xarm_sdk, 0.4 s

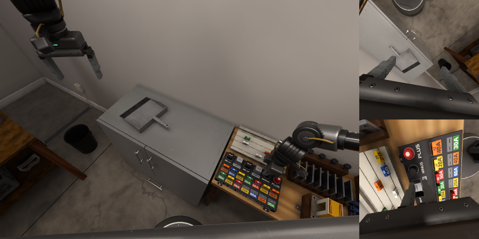R 364 -421 87, 0 0 -100, -84 55 0, 21. L 552 287 508, 0 0 -100, 0 100 0, 110. Base. Camera 125 -5 806, 62 -3 -79, -5 -100 0
right.set_servo_cartesian([364.1, -421.4, 87.5, 179.8, -0.1, -123.4])
right.set_gripper_position(159)
left.set_servo_cartesian([551.9, 287.4, 507.7, 180.0, 0.0, -180.0])
left.set_gripper_position(850)
base.move(0.0, 0.0, 0.0)

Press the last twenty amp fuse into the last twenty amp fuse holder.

right.set_servo_cartesian([387.6, -510.9, 85.8, 180.0, -0.2, -123.4])
left.set_servo_cartesian([552.1, 288.0, 507.5, 180.0, 0.0, -180.0])
